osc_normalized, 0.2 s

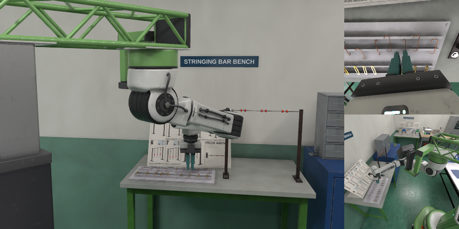R 833 315 863, 2 3 -100, 73 -68 0, 10. Base. Camera -325 -743 1337, 69 71 -14, 71 -70 0

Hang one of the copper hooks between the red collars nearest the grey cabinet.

[-0.002, -0.055, -0.002, 0.020, -0.031, -0.207, 0.68, 0.000, 0.000, 0.000]
